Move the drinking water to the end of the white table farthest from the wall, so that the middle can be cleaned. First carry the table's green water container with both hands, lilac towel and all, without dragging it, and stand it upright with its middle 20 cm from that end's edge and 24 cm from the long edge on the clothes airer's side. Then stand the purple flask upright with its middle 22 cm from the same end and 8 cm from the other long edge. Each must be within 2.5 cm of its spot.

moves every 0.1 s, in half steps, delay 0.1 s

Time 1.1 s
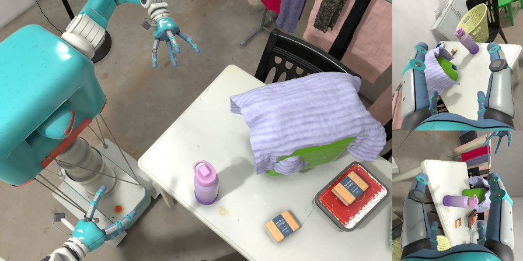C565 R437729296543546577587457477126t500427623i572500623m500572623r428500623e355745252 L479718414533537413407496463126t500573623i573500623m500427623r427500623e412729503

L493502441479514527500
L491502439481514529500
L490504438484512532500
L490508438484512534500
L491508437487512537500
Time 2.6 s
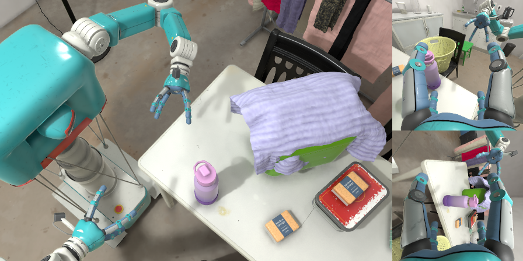C565 R437729296543546577587457477126t500427623i572500623m500572623r428500623e355745252 L476726365481528406435425491126t500573623i573500623m500427623r427500623e462732481

L504504452519508507500e555490442
L506504453518508504500e551486444
L505502455518508501500e548482441
L503500456521506498500e547478439
L505498455521506495500e544474440
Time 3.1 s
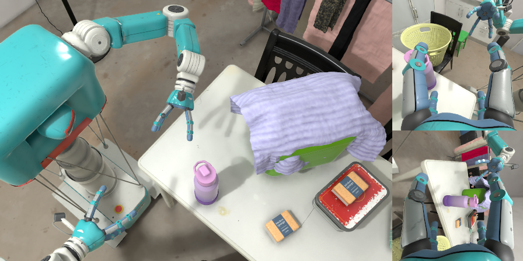C565 R437729296543546577587457477126t500427623i572500623m500572623r428500623e355745252 L477728351471543414437424483126t500573623i573500623m500427623r427500623e476729465

L505496457522506494500
L505494460524504492500
L506492462524502490500e534458438
L509490464524500487500e530452443
L509488470522498485500e524452446
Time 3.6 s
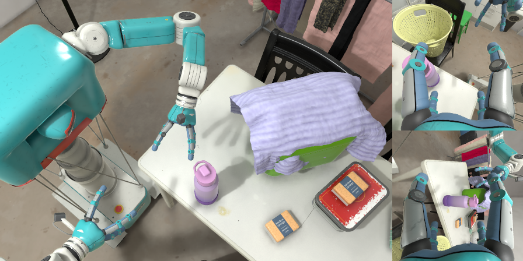C565 R438729296543546577587457477126t500427623i572500623m500572623r428500623e355745252 L479728340472563428430435470126t500573623i573500623m500427623r427500623e487720448

L512486473524498484500e520450450
L516486477522496482500e516448452
L518484481521494481500e512448453
L518482484521492481500e509452456
L521478487519490480500e505446460
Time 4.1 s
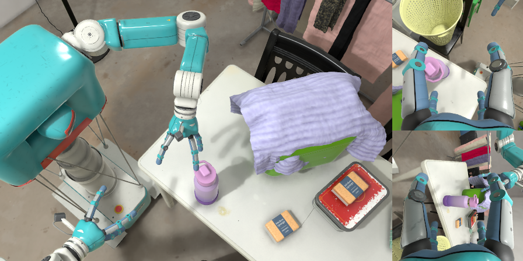C565 R438729296543546577587457477126t500427623i572500623m500572623r428500623e355745252 L483726333486581443422455456126t500573623i573500623m500427623r427500623e492706434

L521476490518490478500e502448466
L521474492515490478500e501454467
L521476495515490481500e498460473
L523472497514490480500e495452476
L520472500512490481500e495462479
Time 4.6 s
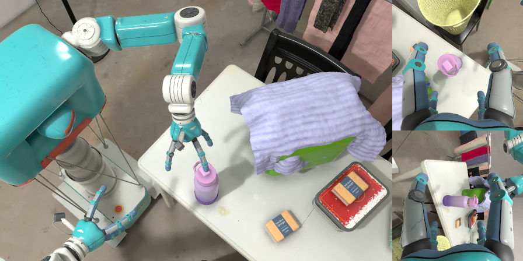C565 R438729296543546577587457477126t500427623i572500623m500572623r428500623e355745252 L490720331507590457421479443126t500573623i573500623m500427623r427500623e493693425

L518470501510490484500e494464483
L516474501508492486500e494468486
L513478501507494487500e494472489
L510480501505494489500
L507482501504494493500
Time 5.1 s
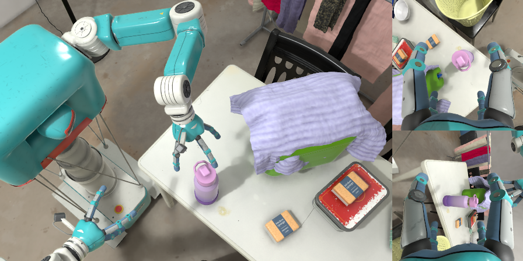C565 R438729296543546577587457477126t500427623i572500623m500572623r428500623e355745252 L496714331523591466423496436126t500573623i573500623m500427623r427500623e491683420

L504486501503496494500
L501490501501498496500
hold
hold
hold
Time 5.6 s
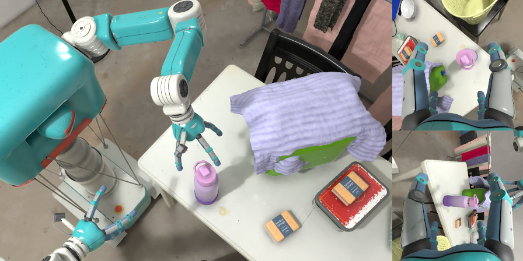C565 R437729296543546577587457477126t500427623i572500623m500572623r428500623e355745252 L497712331528591468425500434126t500573623i573500623m500427623r427500623e491681418

hold
hold
L497494503
hold
hold
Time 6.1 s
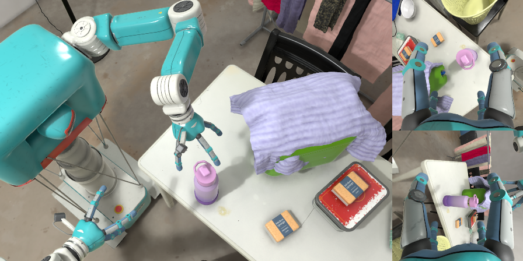C565 R438729296543546577587457477126t500427623i572500623m500572623r428500623e355745252 L497712331528591468425500434126t500573623i573500623m500427623r427500623e491680419

hold
hold
Li505500498r495500498
Li512500494r488500494
Li516500491r484500491
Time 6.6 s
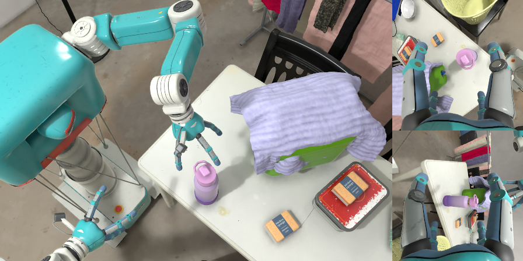C565 R437729296543546577587457477126t500427623i572500623m500572623r428500623e355745252 L497712331528591468425500434126t500573623i575500622m500427623r425500622e491680419

hold
Li511500492r489500492
Li510500493r490500493
hold
hold
